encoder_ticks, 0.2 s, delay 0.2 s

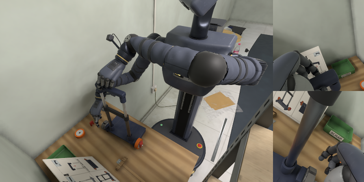R joints -7 30 16 119 44 -79 2, 438 -337 820, -2 17 -99, 100 9 -1, 50, tips 15 2 124, 15 92 126, 6 43 74, -10 40 66, -22 39 60. L joints 115 -15 -89 92 63 -86 119, 428 -247 1132, 20 -31 -93, -98 -6 -19, 9, tips 17 -32 122, 15 -66 125, 6 -45 63, -10 -43 56, -22 -42 51. Torso joints 677. Base. Camera 715 182 1545, -56 -47 -68, -60 80 -6
1965,2385,2226,3399,2545,1153,2066,50,15,2,124,15,92,126,6,43,74,-10,40,66,-22,39,60,3359,1882,1037,3095,2766,1067,3397,9,17,-32,122,15,-66,125,6,-45,63,-10,-43,56,-22,-42,51,677,0,0,2048

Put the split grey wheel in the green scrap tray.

1965,2380,2218,3390,2540,1161,2064,50,15,2,124,15,92,125,6,43,75,-10,40,65,-21,39,60,3350,1878,1025,3091,2765,1072,3397,0,20,-69,104,24,-22,101,6,-45,63,-11,-43,56,-21,-42,51,677,0,0,2048
